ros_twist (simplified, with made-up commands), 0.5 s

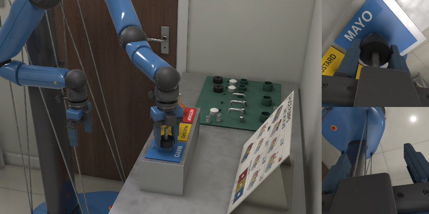R 162 -215 92, 0 0 -100, 0 -100 0, 94. L 501 -244 166, 0 0 -100, -76 -65 0, 49. Base. Camera 896 -1371 925, -30 83 -47, 94 35 1

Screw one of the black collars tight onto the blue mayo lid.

right_twist: {linear: {x: 0.000, y: 0.000, z: 0.000}, angular: {x: 0.00, y: 0.00, z: 0.00}}
right_gripper: {position: 0.094}
left_twist: {linear: {x: 0.000, y: 0.001, z: -0.001}, angular: {x: 0.00, y: 0.00, z: -2.08}}
left_gripper: {position: 0.039}
cmd_vel: {linear: {x: 0.000, y: 0.000}, angular: {z: 0.000}}
